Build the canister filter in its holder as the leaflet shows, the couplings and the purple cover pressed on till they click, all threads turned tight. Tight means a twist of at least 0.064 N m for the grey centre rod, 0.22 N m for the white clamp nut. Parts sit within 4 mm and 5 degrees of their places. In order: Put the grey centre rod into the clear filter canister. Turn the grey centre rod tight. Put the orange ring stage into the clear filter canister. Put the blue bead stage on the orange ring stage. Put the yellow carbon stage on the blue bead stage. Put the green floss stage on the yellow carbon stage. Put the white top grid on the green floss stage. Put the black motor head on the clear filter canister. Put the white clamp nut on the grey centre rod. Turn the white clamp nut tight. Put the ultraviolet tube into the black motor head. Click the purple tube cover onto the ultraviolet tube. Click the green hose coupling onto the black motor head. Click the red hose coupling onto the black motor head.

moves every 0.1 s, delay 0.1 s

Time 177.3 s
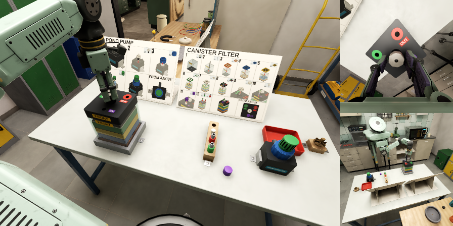C543 R448580359500600500555500416046e424539274 E500544

R499501500500446500500e499502499
R500500500500445500500e500499499
R500500500500445500500e498504501
R500500499500445500500e500500499
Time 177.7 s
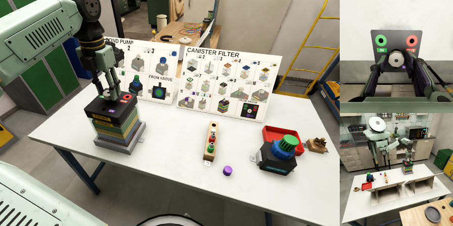C543 R448580359500600500598500479046e423539274 E500544

R500500499500446500500e500500499
R500499499500446500500e500500499
R500500500500446500500
R501501500500446500500e500500500
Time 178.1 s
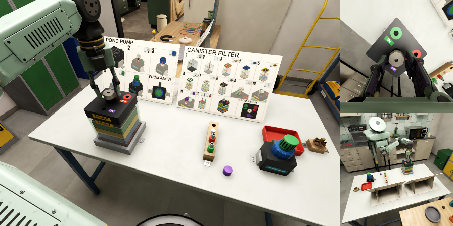C543 R448580358500600500579500561046e424539273 E500544

R501500500500445501500e500500500
R501500500500446500500e498505502
R500500500500446500500
R500500500500446500500e499502501
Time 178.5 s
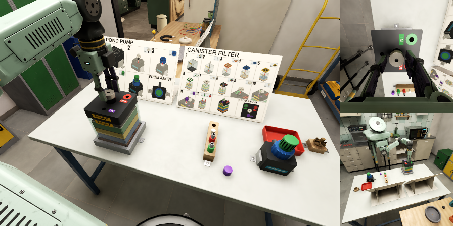C543 R448580358500600500514500599046e423539274 E500544

R500499500500445500500e500500500
R500500500500451500500e501498500
R500500500500460500500e499502501
R500500500500474500500
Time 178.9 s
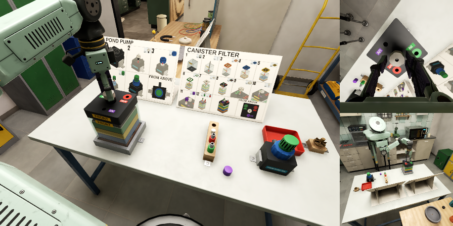C543 R448580358500600500451500587046e424538274 E500544

R500501500500487500500
R500500500
hold
R500500500500501500460
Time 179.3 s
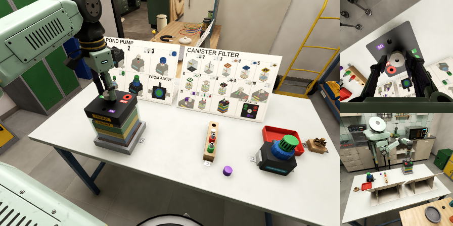C543 R448580358500600500431500572046e423539274 E500544

R500500500500501500460
R500500500500500500460
hold
hold
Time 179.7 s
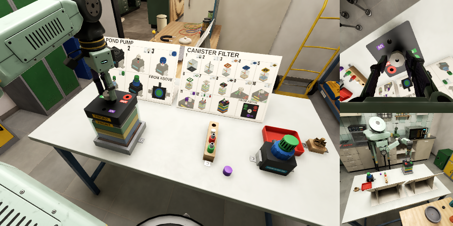C543 R448580358500600500432500573046e423539274 E500544

hold
R500500500500500500460
hold
hold
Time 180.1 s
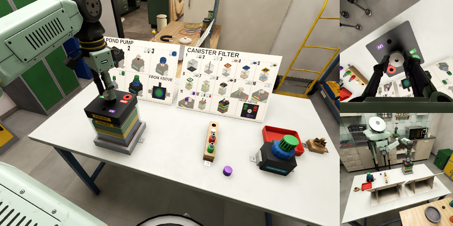C543 R448580358500600500431500573036e423539274 E500544

hold
hold
hold
R501500499500512500500e497507502
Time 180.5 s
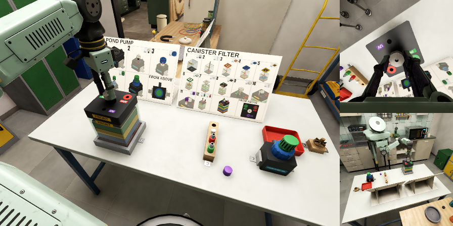C543 R448580358500600500431500573035e423539274 E500544

R501500499500526500500
R500500500500540500500
R500500500500548500500
R500500500500553500500
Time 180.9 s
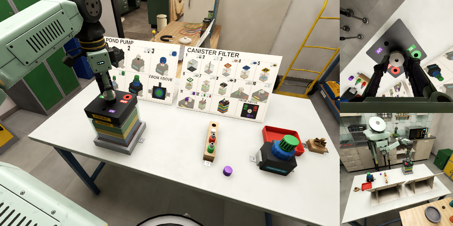C543 R448580358500600500457500591035e422543275 E500544

R500500500500556500500
R500500500500555500500
R500500500500554500500e500503502
R500500500500555500500
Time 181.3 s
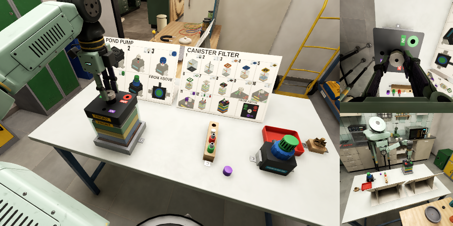C543 R448580358500600500532500595035e420548277 E500544

R500500500500555500500e500499500
R500500500499554500500e501497500
R500500500500553500500
R500500500500554500500e501498500
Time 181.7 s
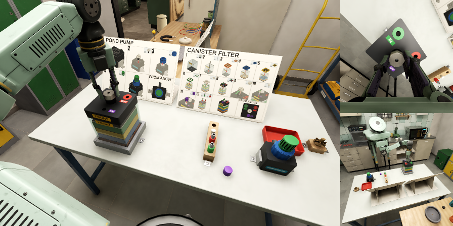C543 R448580358500600500589500545035e421548277 E500544

R501500501500554500500
R501500500500554500500e500501502
R501500501500555500500e501498500
R501500500500555500500
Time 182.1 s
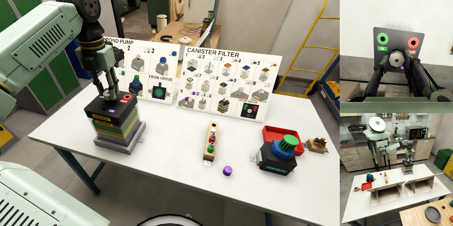C543 R448580359500600500596500471035e420549278 E500544

R501500500500555500500e500500500
R501500500500555500500e501497501
R501500500500555500500
R501500500500555500500e501498500
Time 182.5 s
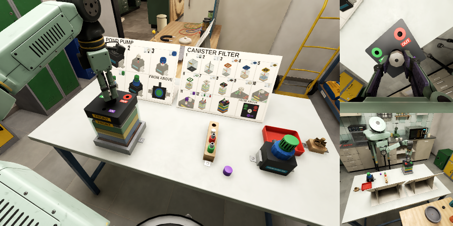C543 R448580359500600500539500408035e421549278 E500544

R501500500500555500500
R502500500500555500500e500501500
R502500500500554500500e501497499
R501500499500555500500
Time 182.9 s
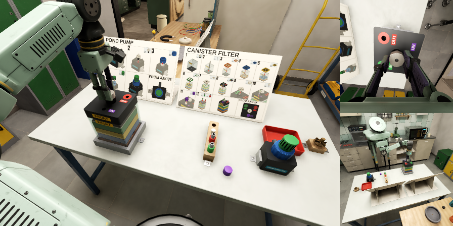C543 R448580359500600500473500404035e421548278 E500544

R501500499500555500500e500499499
R501500499500555500500e500498499
R501500499500553500500
R501500499500545500500
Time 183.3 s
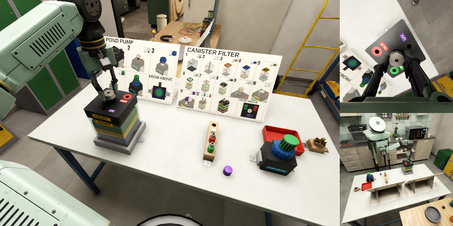C543 R448580359500600500413500450035e421548277 E500544

R501500499500534500500
R501500499500520500500
hold
hold
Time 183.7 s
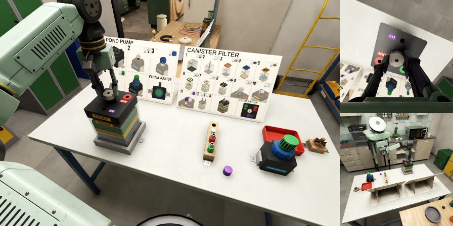C543 R448580359500600500400500498035e420551278 E500544

hold
R500500500
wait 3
R500500500500500500511
hold
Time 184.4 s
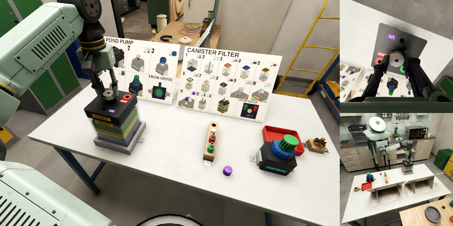C543 R448580359500600500400500499036e420551279 E500544

hold
hold
R500500500500495500500
R501500500500485500500
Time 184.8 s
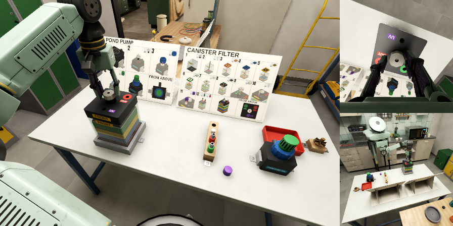C543 R448580359500600500400500498046e420551279 E500544

R501500500500472500500
R500500500500458500500
R499500500500450500500
R499500500500447500500
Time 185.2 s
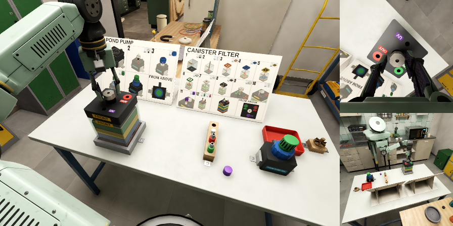C543 R448581359500600500411500454046e421549278 E500544

R500499500500446500500
R500500500500445500500e505483492
R500500500501447500500
R499500500501446500500
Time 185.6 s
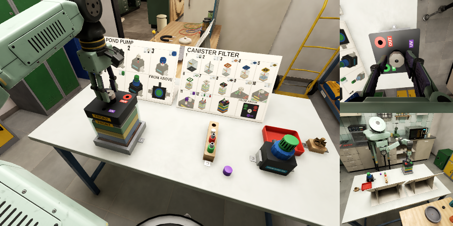C543 R448581359500600500468500405046e422543276 E500544

R499500500500445500500e501497498
R499500500500446499500
R500500500500447499500e499502500
R500499499500446500500e500499499
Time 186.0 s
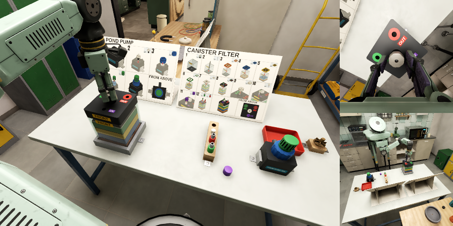C543 R448581359500600500551500414046e423539274 E500544

R500500500500445500500e498504501
R500500500500445500500e500500500
R500500500500446500500e500501500
R500500499500446500500e500499499
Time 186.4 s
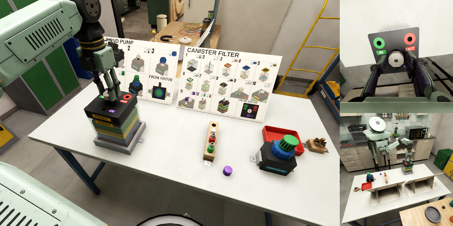C543 R448580359500600500597500475046e423539274 E500544

R500500499500446500500e501497499
R500500499500446500500e500500500
R500500500500446500500e500500500
R500500500500445500500e498504500
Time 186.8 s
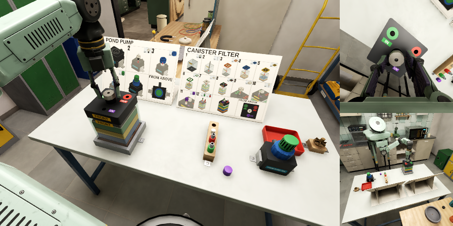C543 R448580358500600500592500540046e423539274 E500544

R500500500500445500500
R501500500500445500500e500501501
R500500500500447500500e500499500
R500501500500447500500e499502501
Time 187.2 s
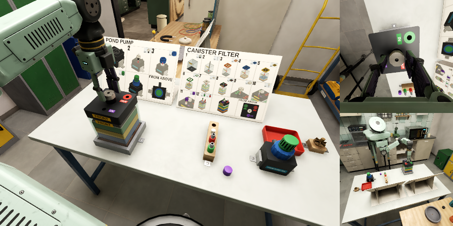C543 R448580358500600500537500593046e423539274 E500544

R500500499500446500500e500500500
R501500500500445500500e500502501
R501500500500449500500e500501501
R501500500500459500500
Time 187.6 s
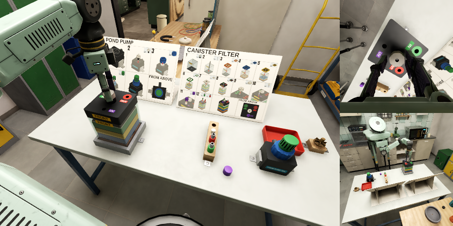C543 R448580358500600500455500589046e423539274 E500544

R500500500500470500500
R500500500500485500500
hold
hold
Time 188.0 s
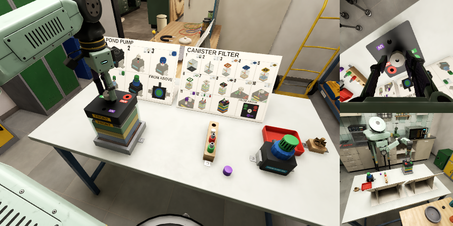C543 R448580358500600500432500573046e424538273 E500544

R500500500500501500460
R500499500500501500460
R500500500500500500460
R500500500
hold
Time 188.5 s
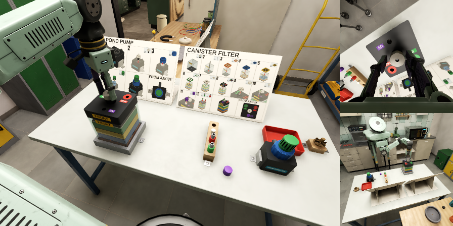C543 R448580358500600500432500574046e424537273 E500544

hold
R500500500500500500460
hold
hold
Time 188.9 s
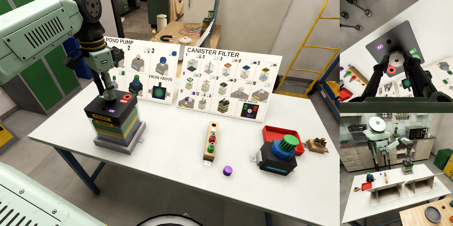C543 R448580358500600500432500573036e424537273 E500544

hold
hold
hold
R500500500500512500500
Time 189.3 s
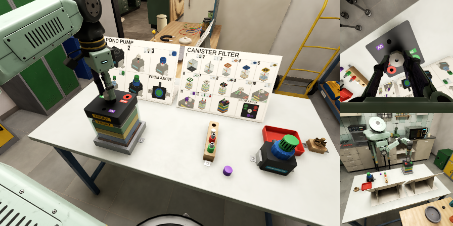C543 R448580358500600500432500574035e424537273 E500544

R500500499500525500500
R500500499500539500500
R500500499500549500500e493518507
R500500500499553500500
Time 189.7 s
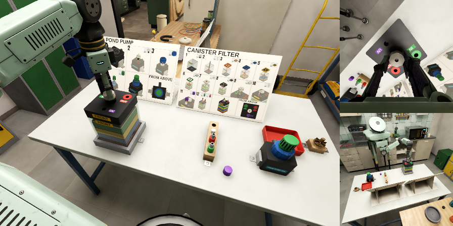C543 R448580358500600500458500591035e423540274 E500544

R500500500499554500500
R500500500500554500500
R500500500500554500500
R500500500499554500500e500502501
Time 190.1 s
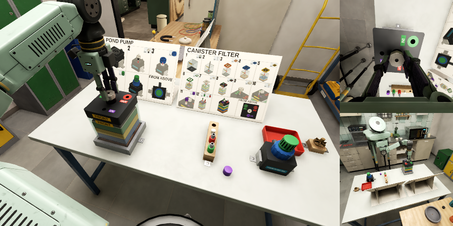C543 R448581358500600500532500595035e421547277 E500544

R500500500499554500500
R500500500500555500500e501497500
R500500500499555500500e501498500
R500500500500554500500
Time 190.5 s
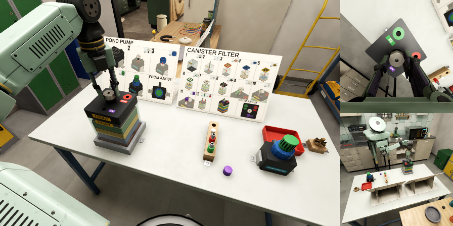C543 R448581358500600500589500545035e420548277 E500544

R501500500500554500500e501498500
R501500500500555500500
R501500500500554500500e500500501
R501500501500555500500e501497500
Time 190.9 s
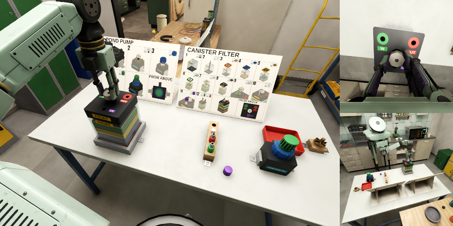C543 R448580359500600500596500471035e421548277 E500544

R501500500500553500500
R501500500500545500500
R501500500500535500500e500500500
R501500500500530500500e502492497
